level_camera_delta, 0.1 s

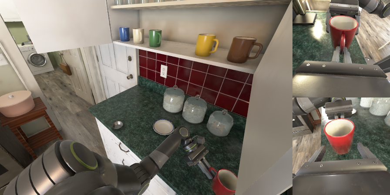R 340 585 197, -53 45 71, 80 0 60, 101. L 285 593 271, 54 46 -71, -80 2 -60, 10. Camera 678, 0 55 83, 100 0 0

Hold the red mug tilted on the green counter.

R486506518500500500500 L500499500499500500490
